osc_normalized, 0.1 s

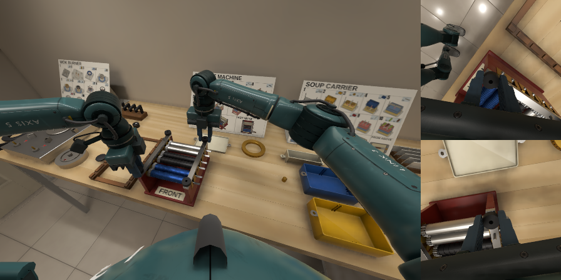R 520 20 137, -1 0 -100, -20 -98 0, 25. L 373 222 138, 0 1 -100, 99 17 0, 24. Base. Head 0 42. Camera 113 0 494, 74 0 -67, 0 -100 0

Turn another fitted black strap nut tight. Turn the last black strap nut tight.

[0.000, 0.000, 0.000, 0.001, 0.000, -0.040, 1.00, 0.000, 0.000, 0.000, 0.000, 0.000, 0.000, 1.00, 0.000, 0.000, 0.000, 0.000, 0.000]
